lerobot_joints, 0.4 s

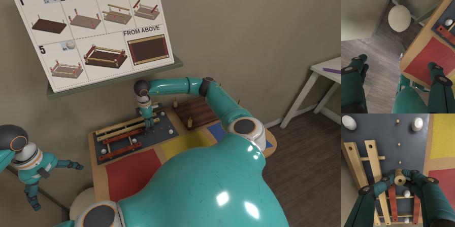R joints 102 47 -59 101 -94 100 85, 495 -66 66, 1 1 -100, -99 17 -1, 10, tips 0 -13 145, 12 15 147, -12 12 146. L joints 104 114 -55 134 -61 94 -20, 332 330 184, 1 -1 -100, 34 -94 1, 126, tips 0 75 145, 12 -74 147, -12 -74 147. Torso joints 379. Base. Camera -74 147 719, 61 -38 -69, -55 -84 -3
{"right_j1.pos": 102.0, "right_j2.pos": 47.0, "right_j3.pos": -59.4, "right_j4.pos": 101.3, "right_j5.pos": -94.1, "right_j6.pos": 99.6, "right_j7.pos": 85.2, "right_grip.pos": 8, "right_thumb_x.pos": 0.0, "right_thumb_y.pos": -13.1, "right_thumb_z.pos": 145.5, "right_index_x.pos": 11.5, "right_index_y.pos": 15.5, "right_index_z.pos": 146.9, "right_middle_x.pos": -11.5, "right_middle_y.pos": 12.4, "right_middle_z.pos": 145.6, "left_j1.pos": 104.4, "left_j2.pos": 114.1, "left_j3.pos": -54.6, "left_j4.pos": 134.3, "left_j5.pos": -61.5, "left_j6.pos": 93.8, "left_j7.pos": -20.3, "left_grip.pos": 100, "left_thumb_x.pos": 0.0, "left_thumb_y.pos": 75.1, "left_thumb_z.pos": 145.4, "left_index_x.pos": 11.5, "left_index_y.pos": -74.1, "left_index_z.pos": 146.5, "left_middle_x.pos": -11.5, "left_middle_y.pos": -74.1, "left_middle_z.pos": 146.5, "t1.pos": 379.1, "forward.pos": 0.0, "left.pos": 0.0, "turn_left.pos": 0.0}

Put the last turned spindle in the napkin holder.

{"right_j1.pos": 97.5, "right_j2.pos": 59.0, "right_j3.pos": -56.2, "right_j4.pos": 107.5, "right_j5.pos": -91.7, "right_j6.pos": 99.5, "right_j7.pos": 83.0, "right_grip.pos": 0, "right_thumb_x.pos": 0.0, "right_thumb_y.pos": -8.4, "right_thumb_z.pos": 143.9, "right_index_x.pos": 11.5, "right_index_y.pos": 8.8, "right_index_z.pos": 144.9, "right_middle_x.pos": -11.5, "right_middle_y.pos": 10.1, "right_middle_z.pos": 144.9, "left_j1.pos": 104.3, "left_j2.pos": 114.1, "left_j3.pos": -54.6, "left_j4.pos": 134.2, "left_j5.pos": -61.5, "left_j6.pos": 93.8, "left_j7.pos": -20.3, "left_grip.pos": 100, "left_thumb_x.pos": 0.0, "left_thumb_y.pos": 75.2, "left_thumb_z.pos": 145.4, "left_index_x.pos": 11.5, "left_index_y.pos": -74.1, "left_index_z.pos": 146.5, "left_middle_x.pos": -11.5, "left_middle_y.pos": -74.1, "left_middle_z.pos": 146.5, "t1.pos": 379.1, "forward.pos": -0.2, "left.pos": 0.2, "turn_left.pos": 0.0}
